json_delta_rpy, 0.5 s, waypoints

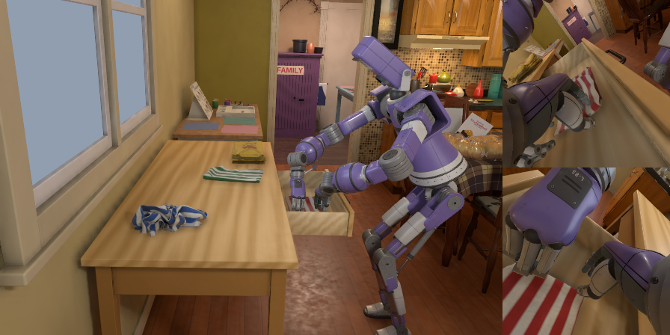R 523 125 720, 0 -16 -99, 4 99 -16, 29, tips 15 25 125, 21 69 125, 4 69 125, -13 70 122. L 414 124 718, 0 -16 -99, -3 99 -16, 28, tips 15 -25 124, 21 -68 125, 4 -68 126, -13 -69 121. Base. Camera 785 1836 1450, -2 -95 -30, -100 2 2

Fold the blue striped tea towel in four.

{"right": {"position": {"x": -0.1, "y": -15.9, "z": 162.4}, "rotation": {"roll": 8.7, "pitch": 0.2, "yaw": -0.1}, "grip": 0.35, "thumb": {"thumb_x": 0.1, "thumb_y": -2.0, "thumb_z": -0.1}, "index": {"index_x": 0.0, "index_y": 2.6, "index_z": 0.0}, "middle": {"middle_x": 0.0, "middle_y": 2.8, "middle_z": 0.0}, "ring": {"ring_x": 0.0, "ring_y": 2.8, "ring_z": 0.0}}, "left": {"position": {"x": 0.0, "y": -15.7, "z": 163.1}, "rotation": {"roll": 8.9, "pitch": -0.1, "yaw": -0.1}, "grip": 0.35, "thumb": {"thumb_x": 0.0, "thumb_y": 3.2, "thumb_z": -0.1}, "index": {"index_x": 0.0, "index_y": -2.7, "index_z": 0.0}, "middle": {"middle_x": 0.0, "middle_y": -2.2, "middle_z": 0.0}, "ring": {"ring_x": 0.0, "ring_y": -3.2, "ring_z": 0.0}}, "base": {"forward": 0.0, "left": 0.1, "turn_left": 0.0}}
